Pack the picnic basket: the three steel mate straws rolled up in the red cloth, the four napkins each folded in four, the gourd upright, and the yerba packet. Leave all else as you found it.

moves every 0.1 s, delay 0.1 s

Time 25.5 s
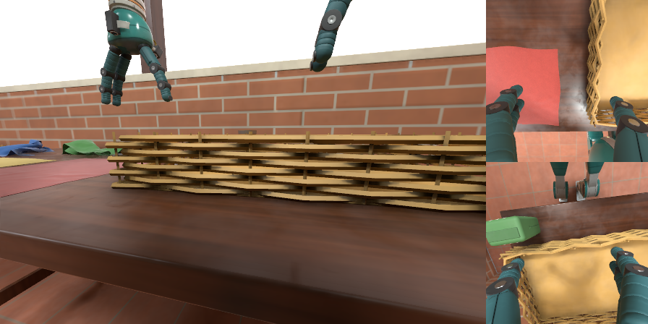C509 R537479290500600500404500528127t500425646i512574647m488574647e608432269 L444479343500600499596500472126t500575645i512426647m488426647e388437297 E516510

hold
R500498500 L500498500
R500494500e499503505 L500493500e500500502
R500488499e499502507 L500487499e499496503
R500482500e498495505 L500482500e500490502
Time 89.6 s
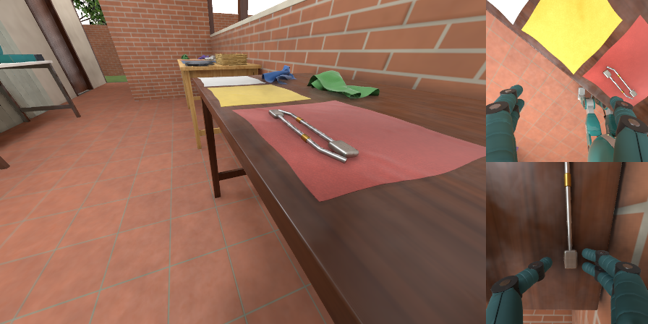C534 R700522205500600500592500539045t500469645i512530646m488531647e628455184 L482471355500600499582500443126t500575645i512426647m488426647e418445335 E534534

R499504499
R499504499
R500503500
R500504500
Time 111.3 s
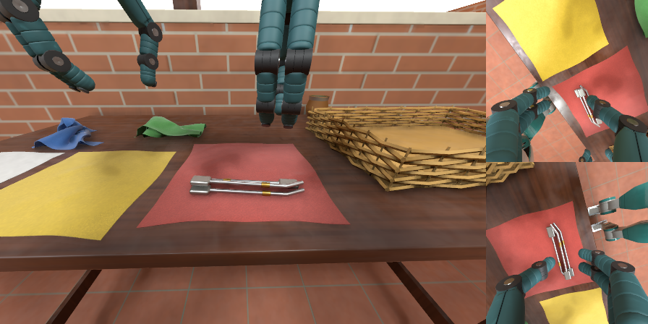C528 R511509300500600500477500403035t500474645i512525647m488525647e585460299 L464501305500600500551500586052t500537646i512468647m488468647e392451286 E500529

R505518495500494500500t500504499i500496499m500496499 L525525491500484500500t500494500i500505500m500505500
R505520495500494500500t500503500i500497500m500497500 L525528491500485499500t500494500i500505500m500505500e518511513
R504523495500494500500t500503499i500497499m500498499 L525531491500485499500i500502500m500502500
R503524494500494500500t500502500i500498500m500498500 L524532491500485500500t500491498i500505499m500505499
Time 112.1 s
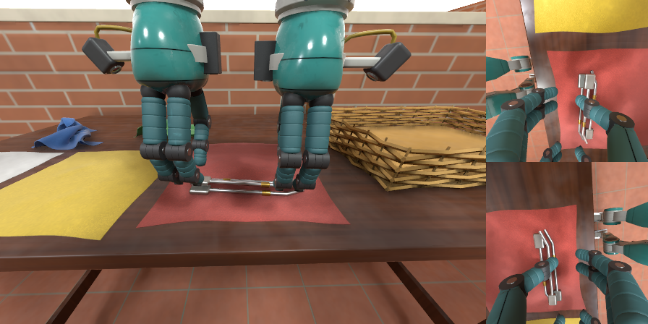C528 R514528296500600500494500400025t500478645i512520647m488521646e589471297 L485527297500600500509500600024t500520644i512479646m488479646e410465297 E500529

R500508499t500502500i500498500m500498500 L506510497500496500500t500494498i500505499m500505499
Rt500500501i500501500m500500501 L502503499t500506503i500497502m500497502
Ri500501500m500501500 Lt500505502
Ri500501500m500501500
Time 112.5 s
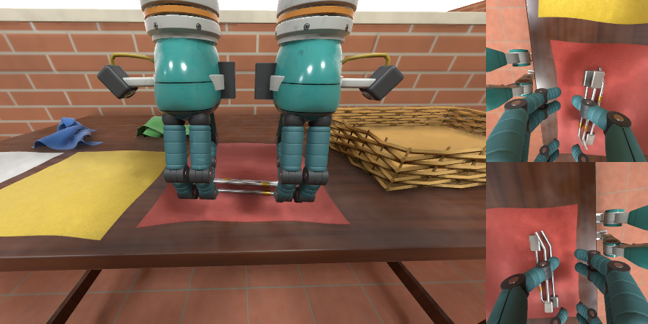C528 R515531295500600500496500400023t500480645i512520647m488520647e590473297 L488531296500600500504500600018t500517644i512482646m488482646e413468299 E500529

hold
Lt500501500
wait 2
R500504500 L500504500
R501508500 L500509500
R501513501 L501514500
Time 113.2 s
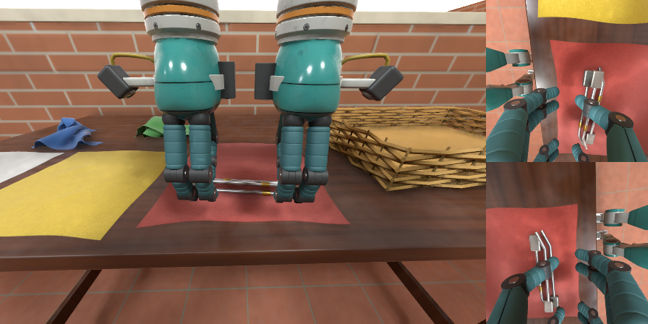C528 R515531295500600500496500400024t500479646i512520647m488520647e590474297 L488531296500600500504500600023t500521645i512481647m488481647e413469298 E500529

R500516501 L501516501
R500515500 L501515501
R500510501 L500511501
R500505500 L500505500
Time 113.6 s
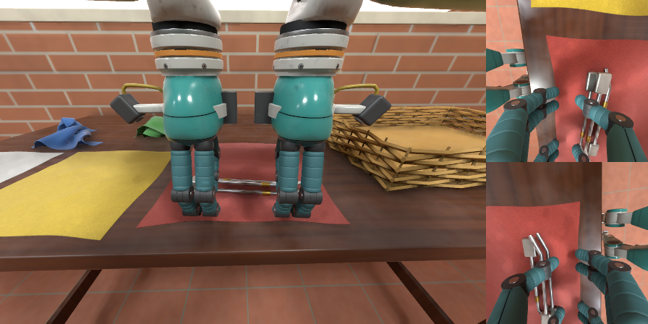C528 R515537295500600500496500400024t500479646i512520647m488520647e590477296 L488538296500600500504500600023t500521645i512481647m488481647e414473298 E500529

R500502500
hold
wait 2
R500501500 L500501500
R500502500 L500502500
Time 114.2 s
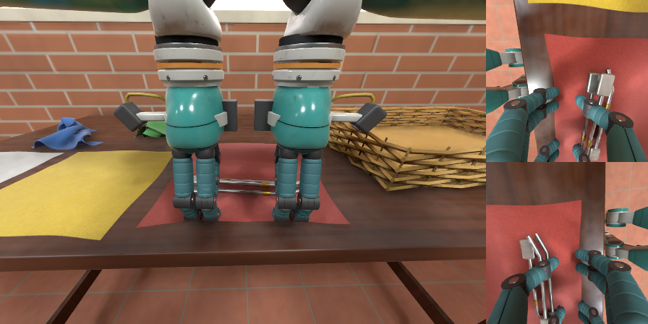C528 R515539295500600500496500400024t500479646i512520647m488520647e590478296 L488539296500600500504500600023t500521645i512481647m488481647e414474298 E500529

R500502500 L500503500
R500502500
R500503500 L500502500
R500503500 L500503500
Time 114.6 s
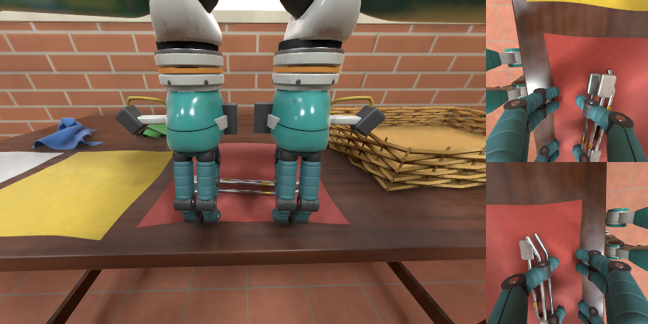C528 R515540296500600500496500400024t500479646i512520647m488520647e590479296 L488540296500600500504500600023t500521645i512481647m488481647e414474298 E500529

hold
Li500499500m500499500
hold
Rt500499499
Li500499500
hold
Li500498501m500499501
Rt500502500i500499500m500499500
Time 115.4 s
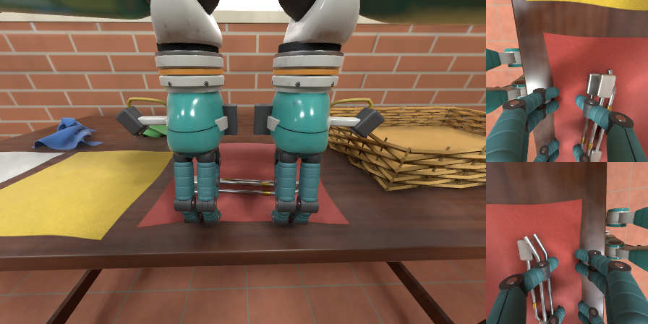C528 R515540296500600500496500400025t500478645i512520646m488520646e590479296 L488540297500600500504500600024t500521645i512480646m488480646e414474298 E500529

Rt500506499i500496499m500496499 Lt500498501i500501501m500501501
R501502501t500510497i500493498m500493498 L500502501t500496499i500503500m500503500
R501502502t500511496i500491497m500491497 L500502502t500490497i500507498m500507498
R500501503t500509497i500492498m500492498 L500502503t500486495i500510497m500511497
R500501503t500506498 Li500509497m500509497
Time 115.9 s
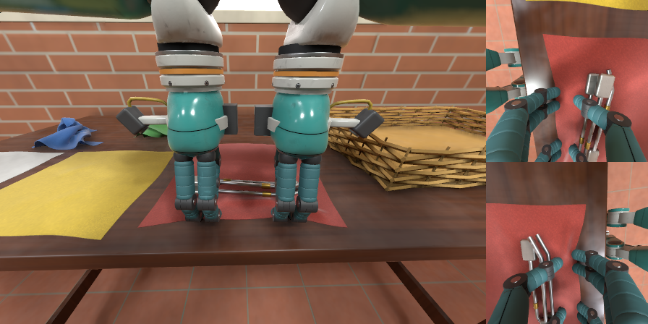C528 R515540296500600500496500400010t500487643i512513644m488514644e590479296 L488540297500600500504500600016t500516644i512483646m488483646e414474298 E500529

R500501503i500496500m500496500 L500501502i500507498m500507498
R500501502t500503500i500496500m500496500 L501501502t500496499i500505499m500505499
R500502502t500503500 L501501503
R500502503t500503500i500497500m500497500 L500502503t500497500i500503500m500503500
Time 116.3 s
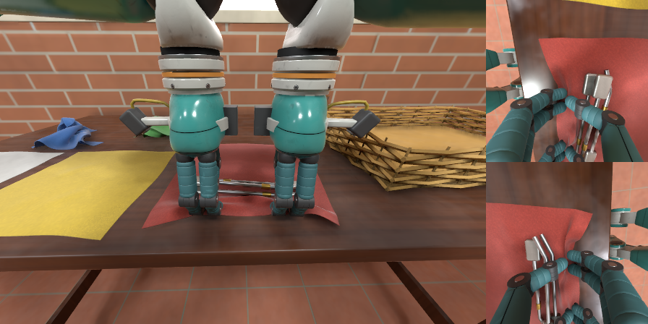C528 R515541297500600500496500400000t500493641i512507643m488508643e590479296 L488541298500600500504500600000t500505641i512493643m488493643e414475298 E500529

R501502503t500503500i500497500m500497500 L500503502t500497500
Rt500503500m500497500 L500503502t500496499i500503499m500503499
R500503501t500504499i500497500 Li500503500m500503500
R500503501m500497500 Lm500503500
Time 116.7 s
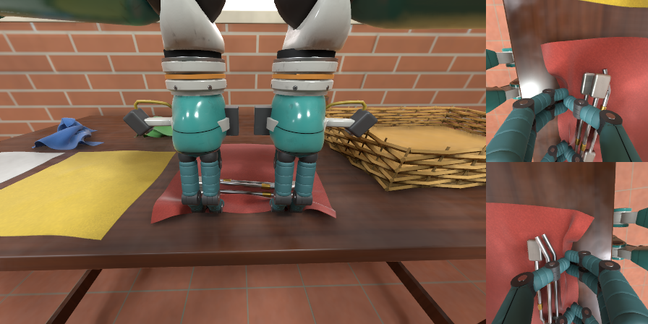C528 R515541298500600500496500400000t500496641i512505643m488504643e590479296 L488541299500600500504500600000t500504641i512494643m488495643e414475298 E500529

Ri500496499m500497499 L499502501t500497499i500503500
Rt500504498 Lt500496499m500503500
R500502501m500497499 Li500503499m500503499
Lt500495498i500504499m500504499
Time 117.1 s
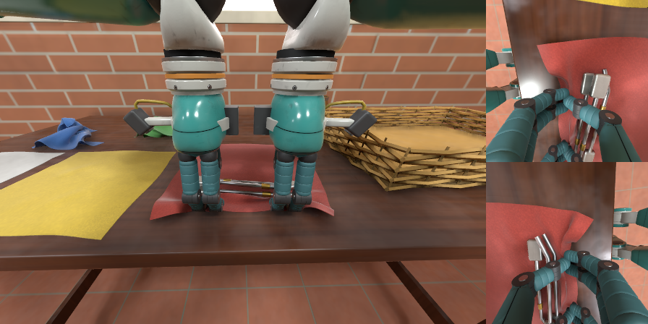C528 R515541298500600500496500400000t500496641i512504643m488504643e590479296 L488541299500600500504500600000t500503642i512495644m488496644e414475298 E500529

Rt500504499
hold
hold
Ri500497499m500496499
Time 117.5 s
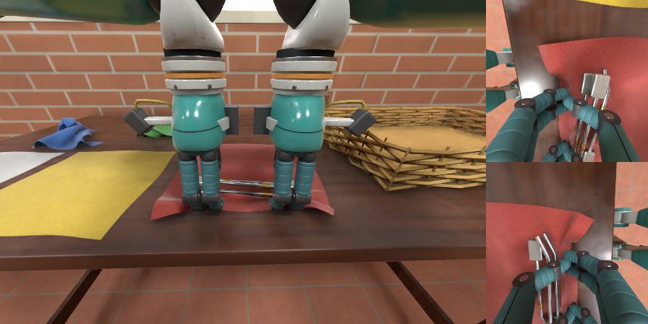C528 R515541298500600500496500400000t500497642i512503643m488503644e590479296 L488541299500600500504500600000t500503642i512496644m488497644e414475298 E500529

R500501500t500504498 L500501501
R500499500 L500499501i500504499
R501495501i500496499 L500495502t500495498
R501491502 L500491503
R500489503 L500489504i500505498m500504498
R500490504t500505499m500496499 L500490505m500505498
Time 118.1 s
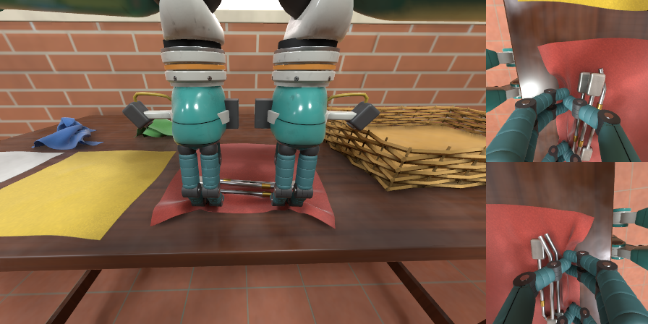C528 R515538298500600500496500400000t500497641i512503644m488503644e590477296 L488539300500600500504500600000t500503642i512495644m488496644e414473298 E500529

R500490506t500505498 L500491506
R500493506t500505498m500495498 L500493506t500494497
R500497503t500505498i500495498
hold
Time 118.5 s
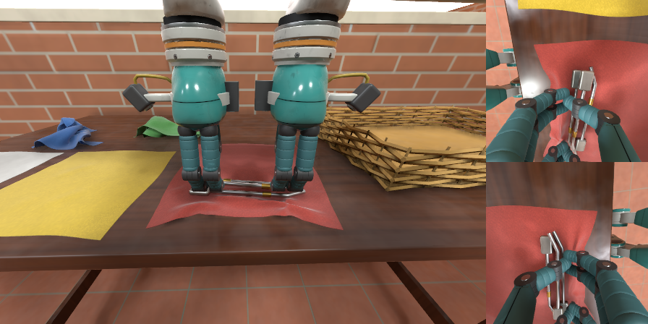C528 R515534301500600500496500400000t500498642i512503644m488503644e590475296 L488535302500600500504500600000t500503642i512496644m488497644e414471299 E500529

R500500500 L500500500
R500500499t500504498i500496498m500496498 L500500499t500496499i500504499m500503499
R499501496t500499500i500500501m500500501 L501500497t500501501i500500501m500499501
R498503494t500488503i500511502m500511502 L502502494t500511503i500491502m500491502
R498505492t500486503i500513502m500512502 L503504492t500513503i500490502m500489502
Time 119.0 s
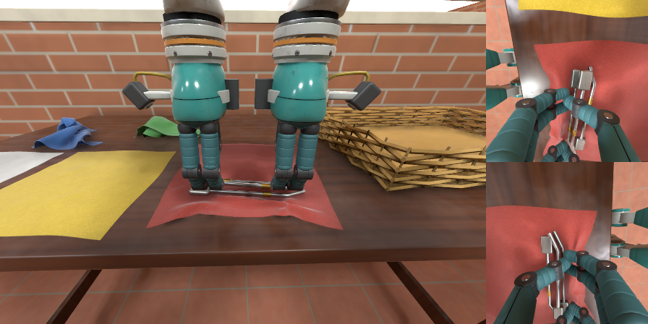C528 R515534300500600500496500400000t500497642i512503645m488503645e590475297 L489534302500600500504500600000t500503643i512495645m488496645e414471299 E500529

R498507493 L502507494
R498509496i500505501 L502509496
R498509498t500499500i500501500 L502509498t500502500i500498500
R499507499 L501507499
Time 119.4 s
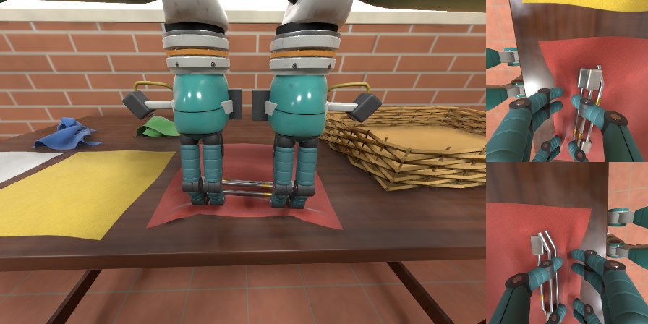C528 R514537297500600500496500400014t500484645i512515647m488515647e589477297 L490537299500600500504500600013t500515646i512486647m488486647e415473299 E500529

R500504500 L500504500
hold
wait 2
R500501500 L500501500
R500502500t500499501 L500502500
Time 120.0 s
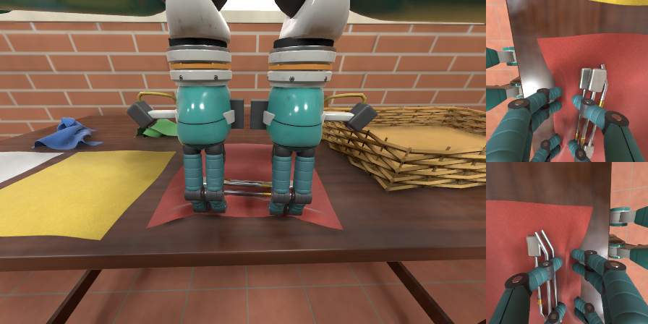C528 R514539297500600500496500400014t500484645i512515647m488515647e589478296 L490539299500600500504500600014t500516646i512485647m488485647e416474299 E500529

L500502500
R500501500
R500501500 L500501500
R500502500 L500502500
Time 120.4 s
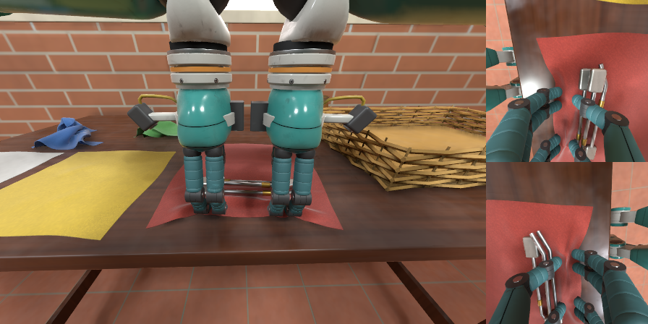C528 R514540297500600500496500400015t500484646i512515647m488515647e589479296 L490540299500600500504500600014t500516646i512485647m488485647e416474299 E500529

hold
hold
Rt500497499i500503500m500503500 Lt500503500i500497500m500497500
R500501501i500504500 L500501502i500496500m500496500
R500501503t500495499i500506500m500505500 L500501503t500506500i500494500m500494500
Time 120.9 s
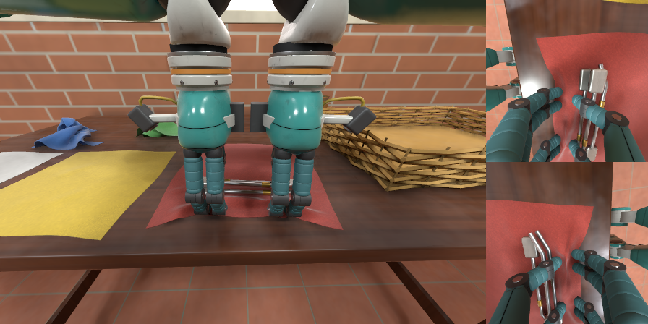C528 R514540297500600500496500400015t500483646i512515646m488515647e589479296 L490540299500600500504500600015t500516645i512485646m488485647e416475299 E500529

R500501503t500496500i500507500m500507500 L500501503t500506500i500493500m500493500
R500501503t500495500i500509500m500509500 L500501503t500507500i500492500m500492500
R500501504i500508500m500508500 L500501503t500507500i500492500m500492500
R500501504t500495500i500509500m500510500 L500501504t500509500i500491500m500490500
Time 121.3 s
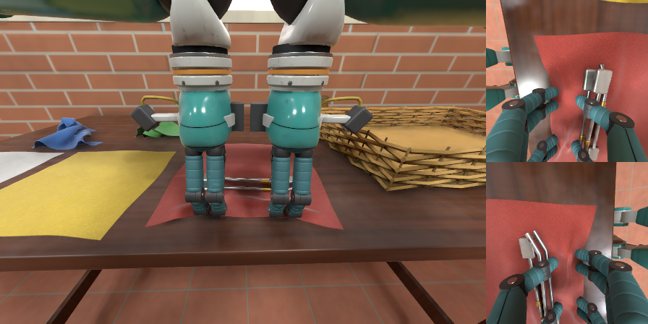C528 R514540298500600500496500400027t500478645i512521646m488521646e589479296 L490540300500600500504500600026t500522645i512479646m488479646e416475299 E500529

R500501503i500508501 L500501503t500508501i500492501
R500501503t500494501i500509501m500509501 L500501503t500509501i500491501m500491501
R500501503 L500501503t500505501i500492501m500493501
R500502503i500506501 L500501503t500504500
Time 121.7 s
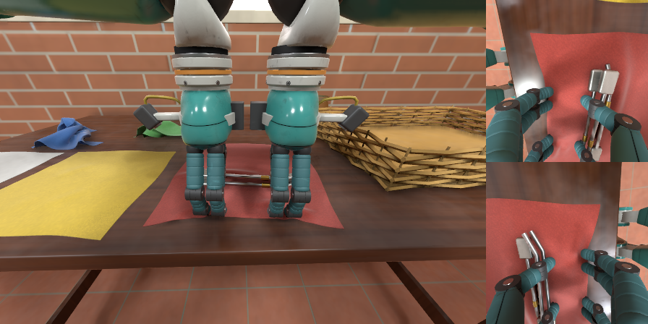C528 R514540300500600500496500400040t500473645i512529646m488530646e589479296 L490540301500600500504500600043t500530645i512471646m488470646e416475299 E500529

Rt500499500 Lt500496499i500502500m500502500
Rt500503499i500499500m500499500 Lt500489498i500508499m500508499
Rt500508498i500495499m500494499 Lt500485497i500512498m500512498
Rt500512497i500491499m500491499 Lt500488497i500511498m500510498
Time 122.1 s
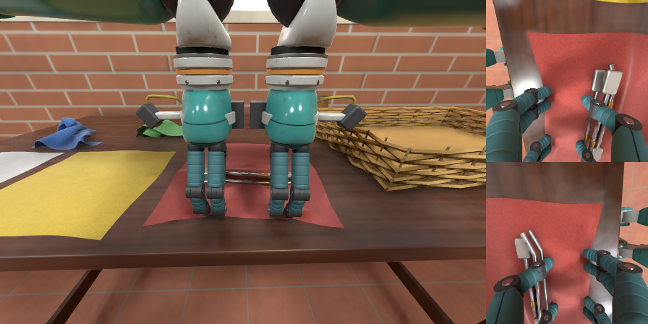C528 R514540301500600500496500400044t500472645i512532646m488533646e589478297 L490540302500600499504501600041t500528645i512470646m488470646e416475299 E500529

Ri500491499m500491499 L501501501t500494499i500506499m500506499
Rt500505499 Lt500499501i500503501
Rt500488503i500504502m500503502 L500500500t500501501i500501501m500501501
Ri500506502m500506502 Lt500502501i500500501m500500501
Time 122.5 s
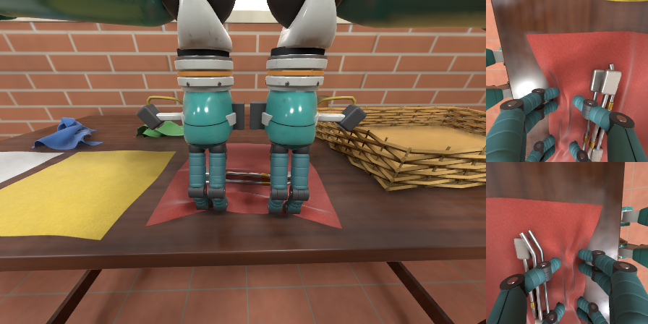C528 R514540301500600500496500400024t500483643i512524645m488524645e589479296 L490540302500600500504500600021t500518643i512480645m488479644e416475299 E500529

Rt500490502i500507502m500507502 Lt500502501
Rt500496500i500507501m500506501 Li500499501m500499501
Rt500497500i500506501m500506501 Lt500502501
Rt500499500
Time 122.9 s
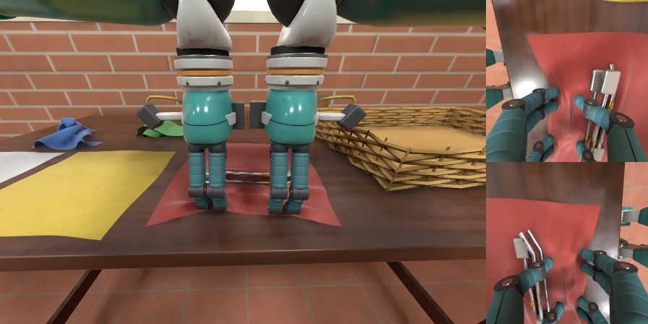C528 R514540301500600500496500400040t500471645i512528646m488528646e589478296 L490540302500600500504500600023t500520644i512481645m488479645e416475299 E500529

hold
hold
R501502500499500500500i500503501m500503501 L500502500499500500500i500498501
R501503500498500500500 L500502500498500500500
R501503500497500500500m500502501 L500503500497500500500m500498501
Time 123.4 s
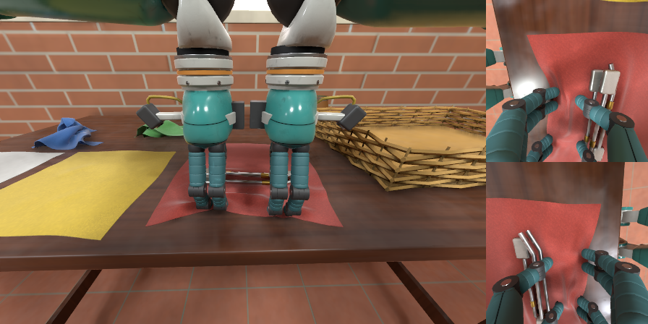C528 R514540301500600499496499400043t500470645i512530646m488530647e589478296 L490540302500600499504501600024t500521645i512481646m488479646e416475299 E500529

R500503500497500500500i500502501 L500503500496500500500
R500503499498500500500i500501501 L500503500t500501501
Ri500498500m500498500
Ri500497499m500497499 L500504499
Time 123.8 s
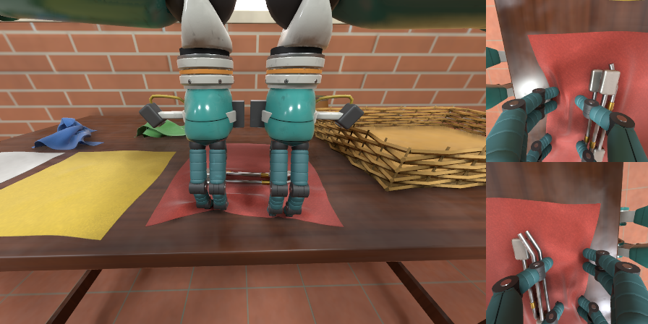C528 R514540301499600496496496400045t500470645i512532647m488532647e589479296 L490540303500600495504505600025t500520644i512479646m488478647e416475299 E500529

Ri500497499
hold
Rt500501501
R500503500498500500500
hold
Rt500501501m500499500
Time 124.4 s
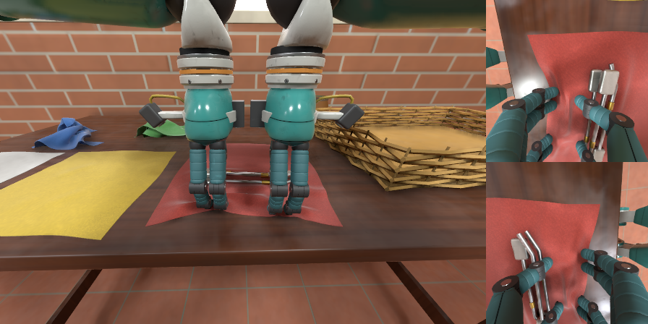C528 R514540301499600496496496400042t500470645i512529647m488529647e589479297 L490540303500600496504504600025t500520644i512479646m488478647e416475299 E500529

Rt500503500i500498500m500498500 L500503500t500502501
R501504500t500508498i500493499m500494499 L500503500498500500500
R501503501t500514496i500490498m500490498 L500503501t500505501i500497500m500498500
R500503501498500500500t500514496i500490498m500490498 L500504502t500503501i500499500m500501500
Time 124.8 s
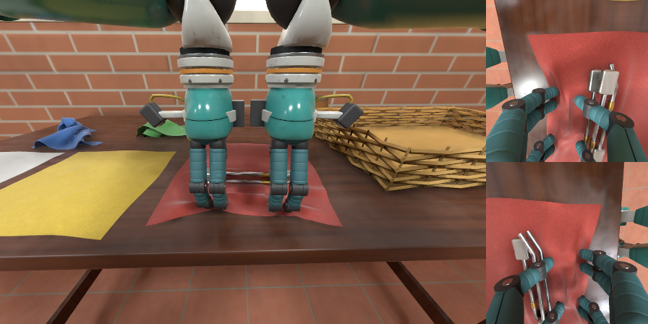C528 R514540302499600496496496400034t500474645i512525646m488525646e589479296 L490540303500600495504505600025t500520644i512479647m488477647e416475299 E500529

R500502501498500500500t500510497i500492498m500492498 L500503502498500501500t500504501m500501500
R500501501498500500500t500507499i500493499m500493499 L500503502t500504502
R500502502t500505499i500494499m500494499 L500503502499500500500t500501501i500502499m500502499
R500503502t500505500 L500504502t500496499i500506498m500506498
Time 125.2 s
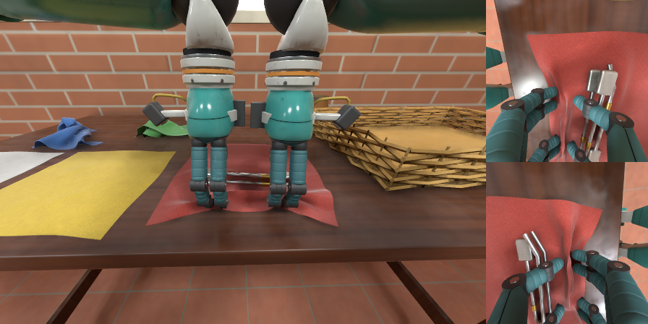C528 R514541302500600493496493400011t500487641i512515644m488515644e589479296 L490540303499600493504507600024t500518644i512478646m488478647e417475299 E500529

R500503502499500500500t500504500i500496500m500496500 L500504502499500500500t500492498i500510498m500509498
R500504502t500504500i500496500m500496500 L500503502t500492498i500509498m500509498
R500504502t500503500i500496500m500496500 L500503502498500500500t500493498i500507498m500507498
R500503502499500500500t500503500i500496500m500496500 Lt500494499i500505499m500506499
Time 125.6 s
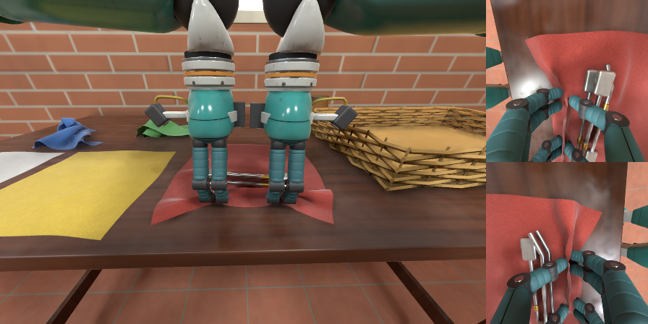C528 R514541303499600492496492400000t500493641i512510643m488510643e588479296 L490541304500600493504507600007t500511642i512487644m488487644e417475299 E500529

R501503502t500503500m500497500 L500503501i500504499
R501503502i500497500m500497500 L500503502t500497500i500504500m500503500
R501504502499500500500t500503499i500496499m500496499 L500503502499500500500t500497500i500504500m500503500
R501504503t500504499 L500504502t500497500m500504500
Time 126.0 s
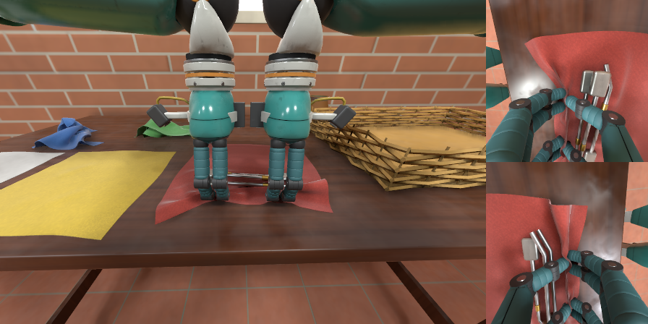C528 R514541303499600491496491400000t500494641i512508644m488508644e588479297 L490541305500600491504509600000t500506641i512491643m488491644e417476299 E500529

L500504503499500500500t500496499i500504499
R501503503 L500504503i500505499m500505499
Ri500495499m500495499 L500504503t500496499
hold
